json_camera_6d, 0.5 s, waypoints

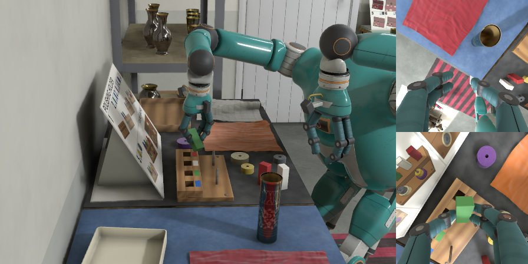R -11 13 1427, -8 84 54, 75 -31 59, 22, tips 0 -17 144, 12 23 146, -12 21 147. L 270 42 1046, -1 92 38, -55 -33 77, 31, tips 0 25 145, 12 -24 147, -12 -24 147. Base. Camera 661, 1 -92 -38
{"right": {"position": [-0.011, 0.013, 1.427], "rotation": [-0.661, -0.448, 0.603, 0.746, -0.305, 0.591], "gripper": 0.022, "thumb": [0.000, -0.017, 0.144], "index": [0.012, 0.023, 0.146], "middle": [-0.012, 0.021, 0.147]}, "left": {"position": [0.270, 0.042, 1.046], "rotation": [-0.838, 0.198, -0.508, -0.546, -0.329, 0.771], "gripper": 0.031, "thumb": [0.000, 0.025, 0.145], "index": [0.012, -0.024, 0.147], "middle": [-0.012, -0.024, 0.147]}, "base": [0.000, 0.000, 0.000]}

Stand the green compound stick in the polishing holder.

{"right": {"position": [-0.012, 0.029, 1.378], "rotation": [-0.793, -0.604, 0.085, 0.409, -0.423, 0.808], "gripper": 0.007, "thumb": [0.000, 0.014, 0.127], "index": [0.012, -0.003, 0.136], "middle": [-0.012, -0.007, 0.135]}, "left": {"position": [0.270, 0.042, 1.046], "rotation": [-0.838, 0.198, -0.509, -0.546, -0.330, 0.770], "gripper": 0.032, "thumb": [0.000, 0.025, 0.146], "index": [0.012, -0.024, 0.147], "middle": [-0.012, -0.024, 0.147]}, "base": [0.000, 0.000, 0.000]}
